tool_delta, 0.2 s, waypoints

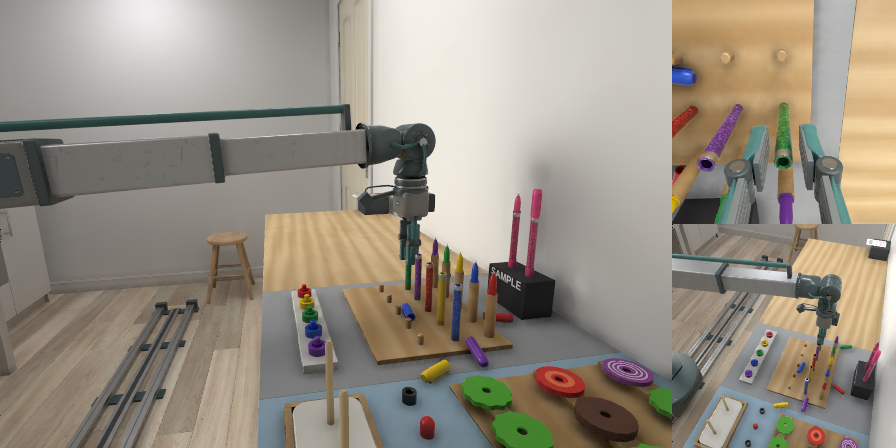R 146 237 742, 0 100 0, -18 0 98, 25. Base. Camera 1141, 0 22 98, 100 2 0

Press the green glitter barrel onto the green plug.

R500500500
